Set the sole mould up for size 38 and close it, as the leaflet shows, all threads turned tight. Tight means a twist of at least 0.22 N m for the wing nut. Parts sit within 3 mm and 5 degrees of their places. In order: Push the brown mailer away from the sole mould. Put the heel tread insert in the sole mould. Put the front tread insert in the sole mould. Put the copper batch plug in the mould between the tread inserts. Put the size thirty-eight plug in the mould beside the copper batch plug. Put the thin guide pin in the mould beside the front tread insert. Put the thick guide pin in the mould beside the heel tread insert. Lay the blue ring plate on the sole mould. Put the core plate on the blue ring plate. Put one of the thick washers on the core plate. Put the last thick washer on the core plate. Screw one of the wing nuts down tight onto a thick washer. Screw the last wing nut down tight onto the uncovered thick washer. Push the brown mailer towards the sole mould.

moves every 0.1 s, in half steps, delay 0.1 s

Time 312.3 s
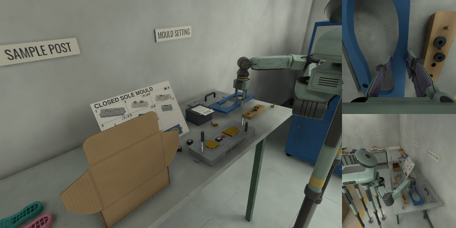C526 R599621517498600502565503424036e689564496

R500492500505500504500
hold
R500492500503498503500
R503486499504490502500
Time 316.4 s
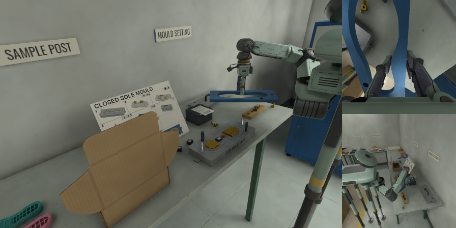C526 R591593493499600495514505599036e678558500

R477488474497454501500
R478488472496454498500e463492514
R478490472496456500500e471476502
R476490471496454500500e469482505
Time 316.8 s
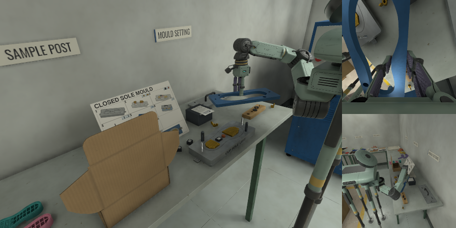C526 R586592488501600495479505598036e671557503

R478488472498454499500
R478488472498454499500
R478490472496454498500
R478490472496454498500e460496510
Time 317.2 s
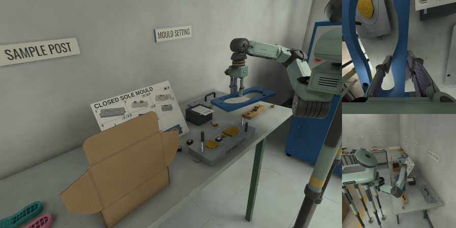C526 R581591482502600496447505585036e663558506

R476490471496454498500e470476499
R478490470496454498500e467480500
R478490470496454498500
R477492469499454497500
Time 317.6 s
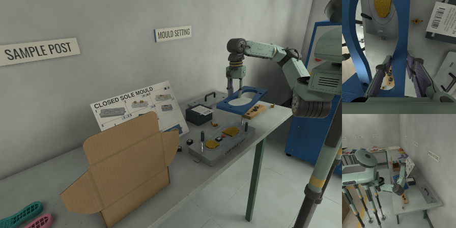C526 R576591476503600496421505561036e656556507

R477492469499454497500
R479490468499454497500
R478490470497454497500e463484498
R478492470497454497500e468472492
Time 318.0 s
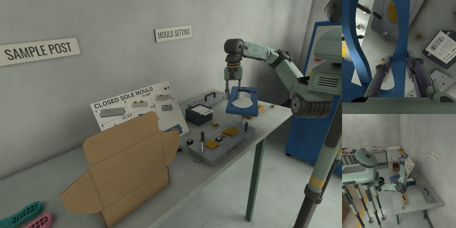C526 R571590470504600498405505529037e646557508

R478492470499454497500e462484496
R479492468501454498500e453500502
R479492468502454496500e447506504
R482492467500454496500e448506503
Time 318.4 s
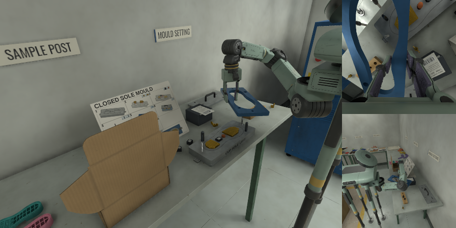C526 R567590463504600500400504495037e638556508

R482492467500452496500e454500499
R484494468502454496500e469478490
R484494468502456496500e472474489
R485494466502454496500e463490494
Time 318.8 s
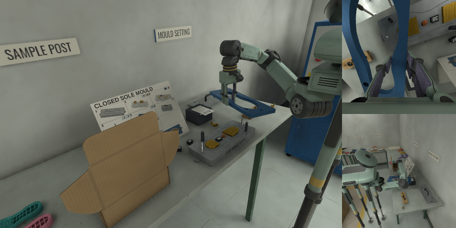C526 R563590457504600502408505460037e630555507

R486494467502454496500e457504498
R486494467502454496500e455506497
R487494466503454497500e460500495
R490494465503454497500e475480488
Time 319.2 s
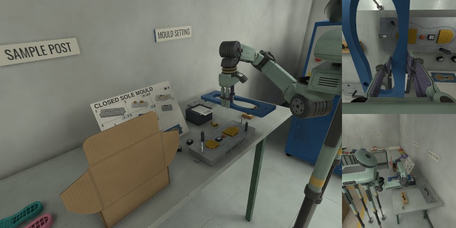C526 R560590451504600503425505434037e623556507

R492494465503454497500e479476488
R492494465503456499500e471490491
R492496465503454499500e461504493
R494498464503454497500e459508492
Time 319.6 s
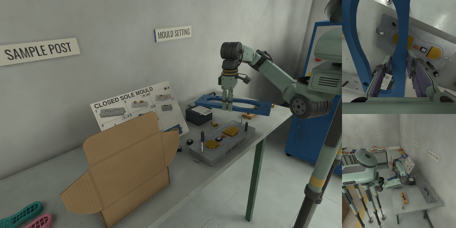C526 R558591443502600504452504412037e617555505

R496496465503454497500e461508493
R497496463504454500500e472494489
R498498462504454500500e484476488
R500500462504454500500e482480487
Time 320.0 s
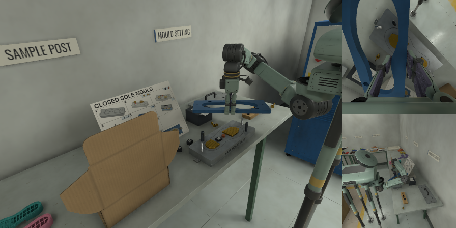C526 R557592435500600504490504401037e608556502

R502498463504454500500e472496489
R501502465504454500500e465508490
R499504464504454500500e463510490
R500508462504454500500e463512490
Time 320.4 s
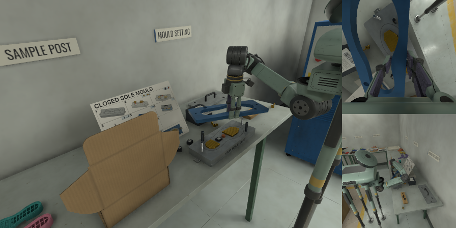C526 R558593428499600505521505402037e603557501

R501512461504454502500e476494489
R501520465504456502500e484488491
R500530471504462502500e485500495
R499534478504472502500e483512499
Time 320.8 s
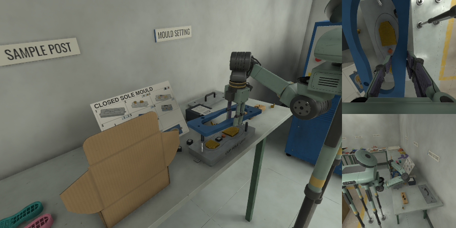C526 R558598421498600504552505415037e597559498

R500528487504484502500e488512501
R500516496e497504503
Re499498502
Re504494502
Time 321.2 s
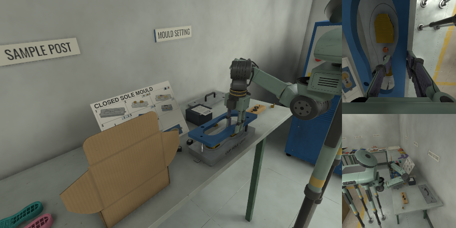C526 R557605419497600504561505421037e594562498

Re504494500
R501492498503498503500e502492501
Re504492500
R500492500
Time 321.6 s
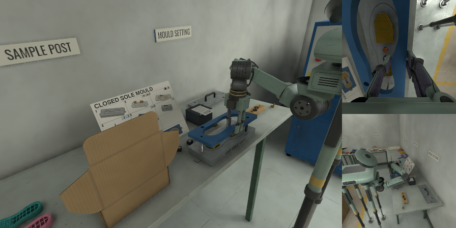C526 R557605418497600503562505421037e594562498

hold
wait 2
R500496500506498505500
R500498500510498507500
R501498498510500507500
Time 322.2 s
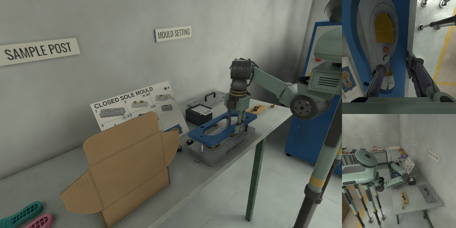C526 R557605419496600505562507422037e593562497

R501496498509500504500
R498496499507500503500
hold
R500492500503500503500
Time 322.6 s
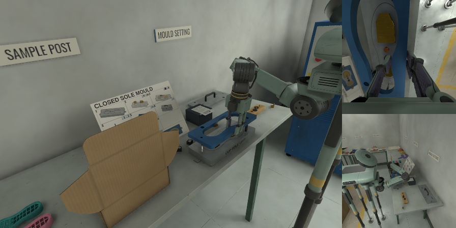C526 R557606418494599509562511422037e592560496

hold
hold
hold
hold
R501500498
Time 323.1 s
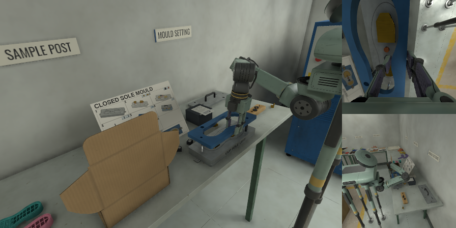C526 R557606418494599509562511422037e593560496

R501506498502502501500
R503508499
R502506501
hold
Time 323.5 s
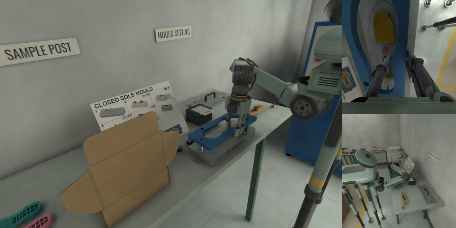C526 R557608418495600508561510422037e592561496

R500496500
hold
hold
R501508498e499500502
R501524498504498502500e498506504
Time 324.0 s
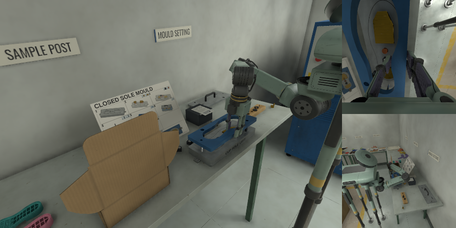C526 R557609418495600508561510422037e592562497

R502534501e498508504
R500532500e497510505
R500528500e497508505
R501520498e497504503
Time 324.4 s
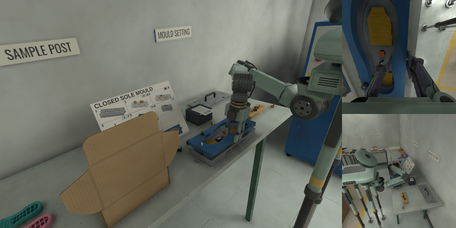C526 R557618418495600508562509422037e592566498

Re502498501
hold
R500494500
hold
R500500500500500500510
